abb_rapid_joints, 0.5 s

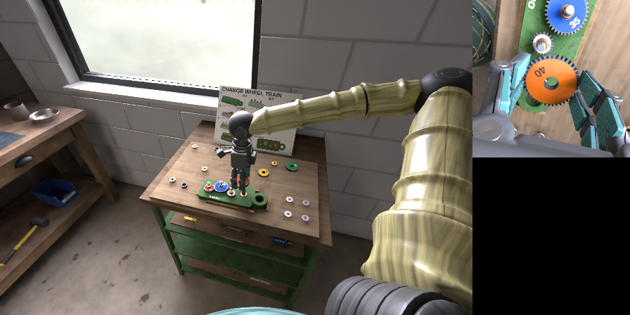R joints 123 64 49 124 95 73 9, 595 -329 112, 1 0 -100, 70 -71 0, 62. Torso joints 677. Base. Head -29 40. Camera 124 -43 675, 67 -38 -64, -49 -87 0
MoveAbsJ [122.6,64.4,48.8,124.0,95.0,73.0,9.1], vmax, fine, tool0;
g_MoveTo 62.0;
Set_torso [676.6];
Set_base [0.0,0.0,0.0];
Set_head [-29.4,39.8];

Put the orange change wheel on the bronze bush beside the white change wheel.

MoveAbsJ [122.7,66.0,47.7,125.7,93.9,73.2,9.6], vmax, fine, tool0;
g_MoveTo 52.1;
Set_head [-29.3,39.8];
